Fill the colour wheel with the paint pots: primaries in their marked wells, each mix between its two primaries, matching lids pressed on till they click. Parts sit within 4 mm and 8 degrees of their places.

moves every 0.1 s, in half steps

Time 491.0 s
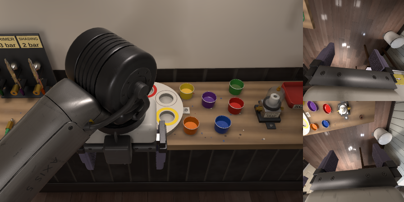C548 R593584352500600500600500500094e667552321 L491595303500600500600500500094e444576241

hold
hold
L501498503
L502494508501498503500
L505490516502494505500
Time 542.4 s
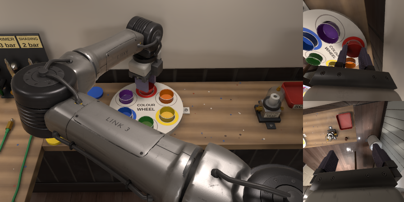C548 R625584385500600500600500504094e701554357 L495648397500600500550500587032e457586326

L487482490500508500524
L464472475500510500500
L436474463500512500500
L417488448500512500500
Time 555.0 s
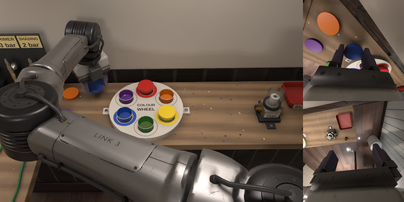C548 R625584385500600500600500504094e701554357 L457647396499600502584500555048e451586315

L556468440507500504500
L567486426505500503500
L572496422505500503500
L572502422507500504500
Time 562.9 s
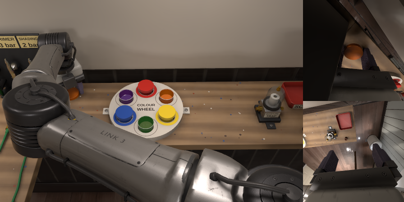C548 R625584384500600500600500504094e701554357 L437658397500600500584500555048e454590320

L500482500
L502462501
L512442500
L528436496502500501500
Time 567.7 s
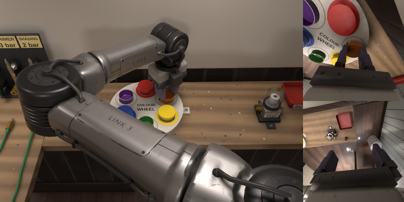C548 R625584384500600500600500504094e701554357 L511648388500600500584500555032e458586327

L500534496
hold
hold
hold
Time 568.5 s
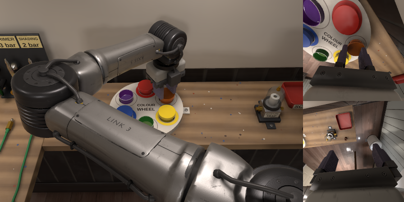C548 R626584384500600500600500504094e701554357 L508645386500600500584500554032e457584325

L418488458500502500500
L410496451
L403500447500502500500
L402500449500504500500
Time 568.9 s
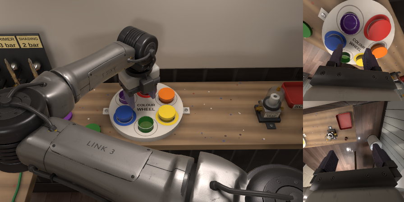C548 R625584384500600500600500504094e701554357 L489644377500600500585500553056e448584308

L402500449
L402502449
L404504450500502500500
L409510453
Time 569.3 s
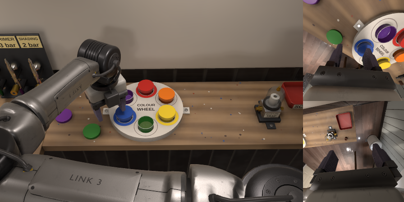C548 R625584384500600500600500504094e701554357 L469644366500600500586500551056e444585290

L431520464499502502500
L454530476
L479534489500502500500
L492532495
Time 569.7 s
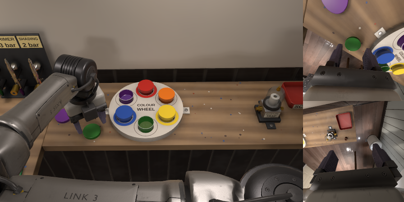C548 R626584384500600500600500504094e701554357 L458649361500600500586500550056e443585282

L500526500
L502518501
L502510501
L500504500
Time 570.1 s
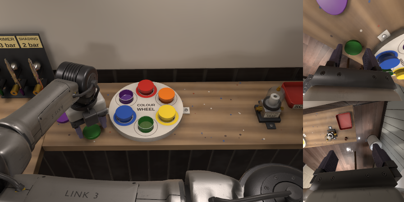C548 R625584384500600500600500504094e701554357 L458654361500600500587500550056e443586283

hold
hold
L498516499
L498530499500500500490
L500524500
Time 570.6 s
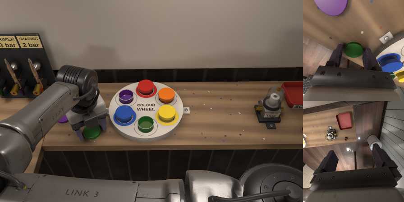C548 R625584384500600500600500504094e701554357 L458657360500600500587500550056e443586284

hold
L500500500
hold
hold
hold
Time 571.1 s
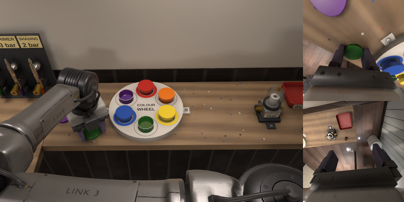C548 R625584384500600500600500504094e701554357 L458658360500600500587500550048e443586284

L500482500
L502464501
L511444502502500501500
L525436501505500503500
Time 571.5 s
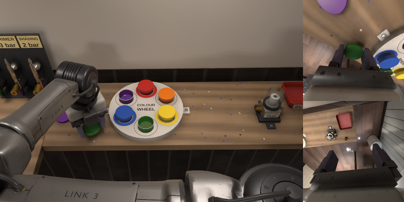C548 R625584384500600500600500504094e701554357 L459651361500600501587500550048e443586283

L554448500507500504500
L582468501507500504500
L600484501507500504500
L608496501507500504500
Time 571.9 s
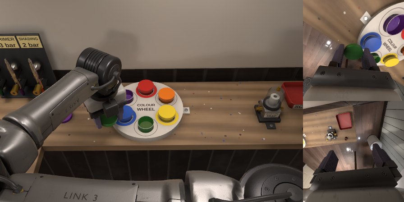C548 R625584384500600500600500504094e701554357 L474643361497600506587500550048e443585284

L606502500507500504500
Re498500499 L599506500505500503500e508496555
L575510500
L547512501503500499500
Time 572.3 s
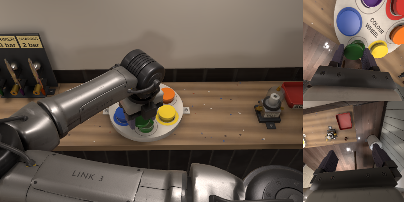C548 R626584384500600500600500504094e701554357 L494644361494599509586501550048e445585295

L521516501
L505514503
L497508505
L498506503
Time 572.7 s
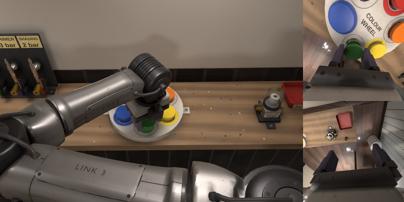C548 R625584384500600500600500504094e701554357 L496647361494599510586500550048e445585297

hold
hold
hold
L497506505
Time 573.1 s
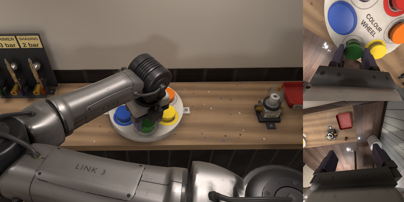C548 R625584384500600500600500504094e701554357 L496647361494599510587500550048e445585297

L495514508
L496516507
L499512502500500500505
hold
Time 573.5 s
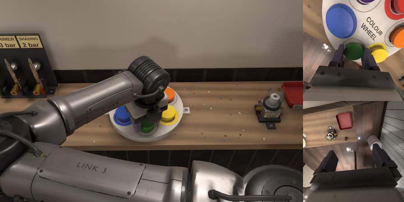C548 R625584384500600500600500504094e701554357 L496650363494599510587500550048e446586298

hold
hold
hold
hold
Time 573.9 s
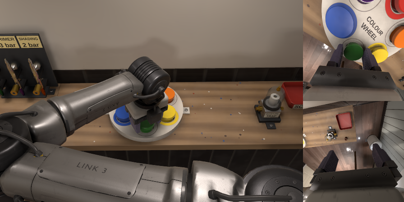C548 R625584384500600500600500504094e701554357 L496650362495599510587500550053e446586298

hold
hold
L500482500487500494500
L499466497479500489478
L500470500485500491500
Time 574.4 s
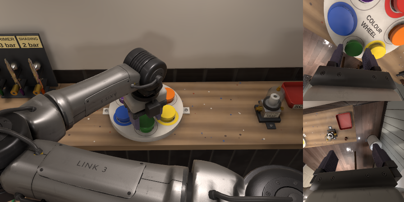C548 R625584385500600500600500504094e701554357 L496646362499600501587500550053e446585299

hold
hold
hold
hold
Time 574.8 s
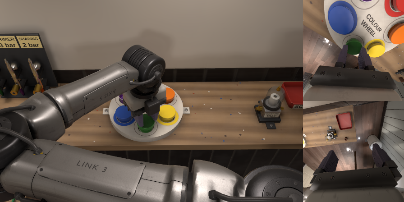C548 R625584384500600500600500504094e701554357 L496645362500600500587500550031e446585299

hold
hold
L500512500
L500526500
L501536498
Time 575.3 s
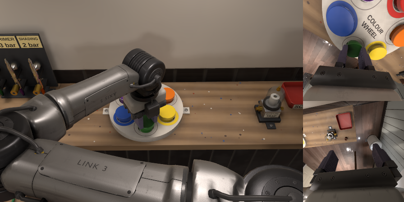C548 R625584384500600500600500504094e701554357 L496648362500600500586500550031e446586299

L502534497
L502534497
hold
hold
hold
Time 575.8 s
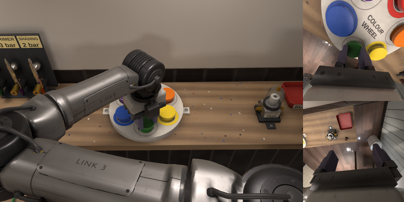C548 R625584385500600500600500504094e701554357 L496648362500600500587500550031e446586299

L496506500
L486480503497500501525
L459472510
L428474517
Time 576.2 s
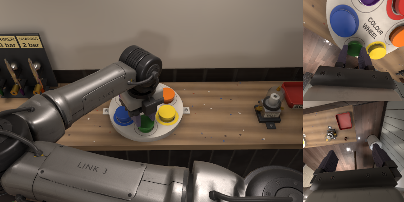C548 R626584384500600500600500504094e701554357 L492645363500600499587500550031e446585298

L404488518
L396496520
L390500521
L389500523
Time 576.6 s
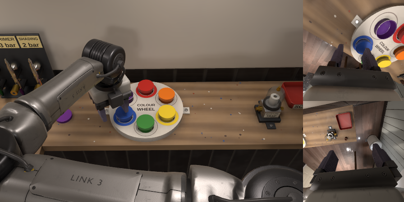C548 R626584384500600500600500504094e701554357 L474644367500600499587500550052e444585292

L389500523
L391500524
L392502522e501494510
L397508521e501496517
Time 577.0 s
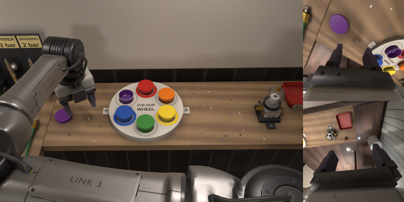C548 R625584384500600500600500504094e701554357 L448644372500600499587500550056e444585292

L418520518e502500523
L446532511e503504518
L475534506
L493532503
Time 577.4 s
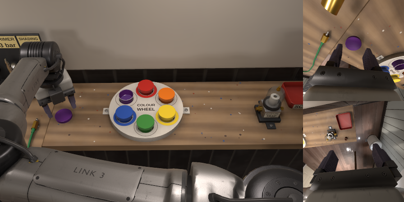C548 R625584384500600500600500504094e701554357 L436649374500600499587500550056e445585296

L501526503
L502520501
L500510500
hold
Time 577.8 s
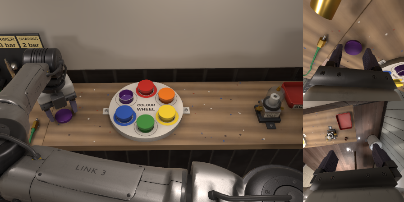C548 R625584384500600500600500504094e701554357 L436654375500600499587500550056e445586297

hold
hold
L500516500
L500530500500500500490
L500526500
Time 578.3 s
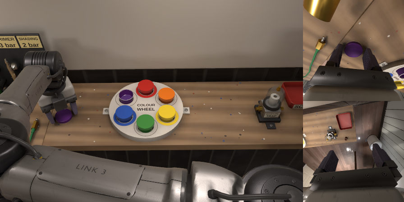C548 R625584384500600500600500504094e701554357 L435657375500600499587501550056e445587297

hold
hold
hold
hold
hold
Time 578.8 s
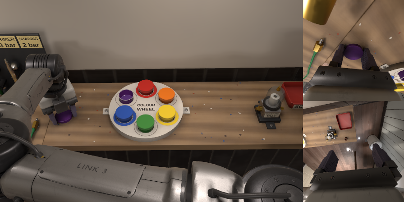C548 R625584384500600500600500504094e701554357 L435658375500600499587500550048e446587298

hold
L500484500
L502464501
L508444503504500500500
L520436505506500501500
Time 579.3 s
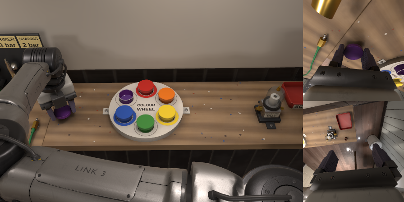C548 R625584384500600500600500504094e701554357 L436651375500600501587500550048e445586296

L546448512505500503500
L574466520505500503500
L595484526505500503500
L602494526505500503500
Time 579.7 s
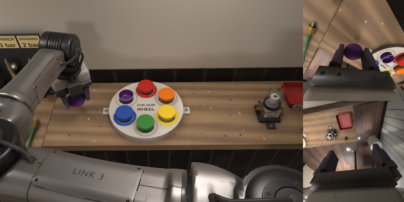C548 R625584384500600500600500504094e701554357 L450643378497600505587500550048e445585296

L605498525505500503500
L605500525505500503500e508494540
L600504524505500503500e511494542
L591506524504500500500e512496545
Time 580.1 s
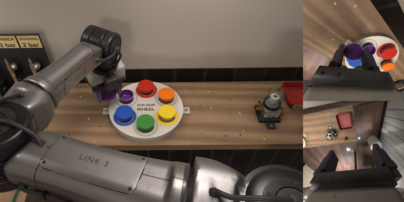C548 R625584384500600500600500504094e701554357 L471643384494599509586501550048e447584304

L569512517503500499500
L543514510
L519514507
L504512505500500500500
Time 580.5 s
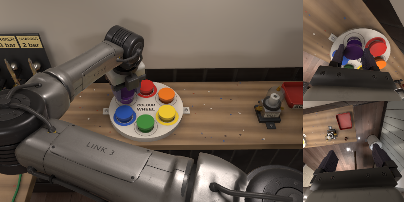C548 R625584384500600500600500504094e701554357 L482646386494599510586500550048e449584310

L497508505
L498506503
L499504502
hold
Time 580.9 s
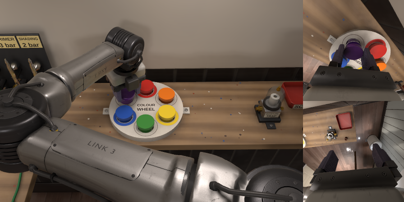C548 R625584384500600500600500504094e701554357 L481647387494599510586500550048e449585310

hold
hold
L498506503497500501500
L496514507
L497516505497500501500
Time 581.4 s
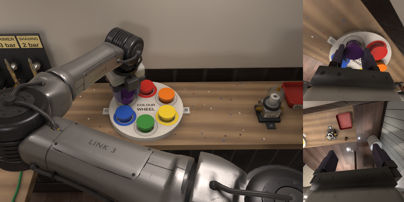C548 R625584384500600500600500504094e701554357 L481648388494599509586501550048e450585311

L499512502499500502506
L500506500
L500502500500500500500
hold
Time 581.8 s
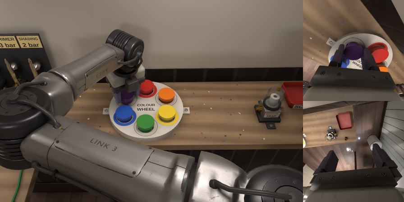C548 R625584384500600500600500504094e701554357 L481650388494599508586501550048e450586312

hold
hold
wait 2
L500482500491500492500
L501466498484500488478
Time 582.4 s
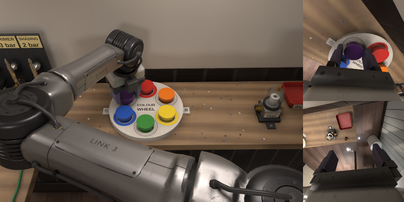C548 R625584384500600500600500504094e701554357 L481650388494600507586501550054e450586312

L500470500487500490500
hold
L501500498
hold
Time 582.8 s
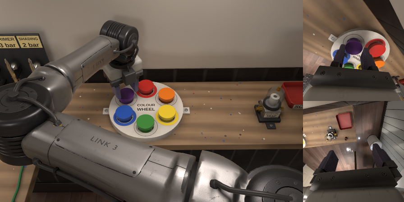C548 R626584384500600500600500504094e701554357 L481645387500600500586500550039e451585313

hold
hold
hold
L500512500
L500526500
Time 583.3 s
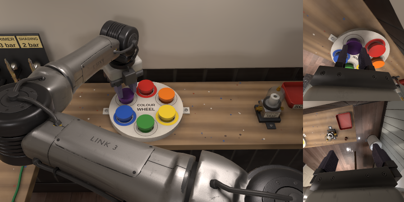C548 R625584384500600500600500504094e701554357 L481646388500600500586500550032e451585313

L503536499
L502534497
L502532497
hold
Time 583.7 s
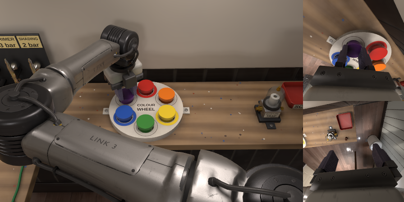C548 R625584385500600500600500504094e701554357 L481648388500600501586499550032e451586313

hold
hold
L501500498
L500466496500500500538
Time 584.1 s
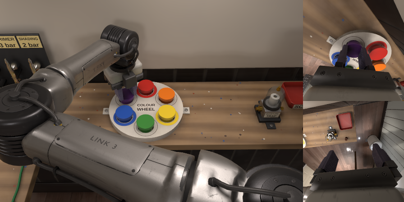C548 R625584385500600500600500504094e701554357 L481648388500600500586500550032e451586313

L502432482500500500500
L499412464e486470461
L501416442
L504426425
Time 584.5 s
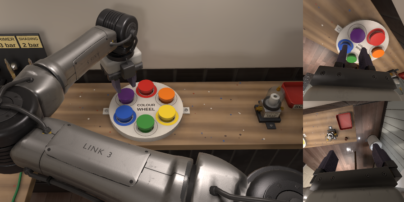C548 R625584385500600500600500504094e701554357 L481635383500600500586500550033e448581306

L506434419
L505442420
L504454437
L503470457
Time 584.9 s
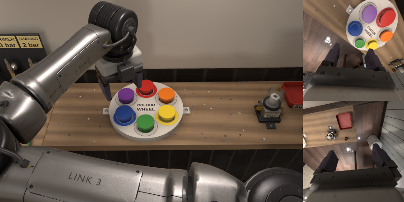C548 R625584384500600500600500504094e701554357 L482621365500600500586500550070e445581293

L501484479
hold
hold
hold
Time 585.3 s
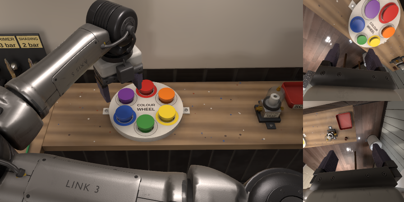C548 R625584384500600500600500504094e701554357 L482619362500600500586500550070e444581291

hold
hold
hold
hold
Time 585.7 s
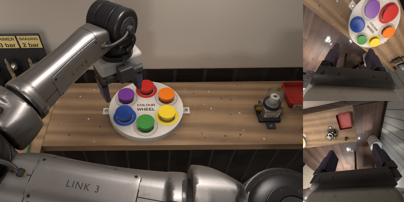C548 R625584384500600500600500504094e701554357 L482619362500600500586500550070e444581291

hold
hold
hold
hold
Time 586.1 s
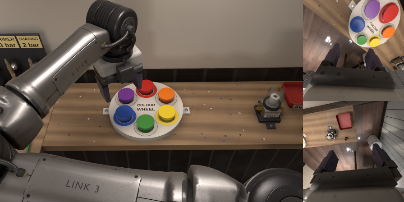C548 R625584384500600500600500504094e701554357 L482619362500600500586500550070e444581291

done
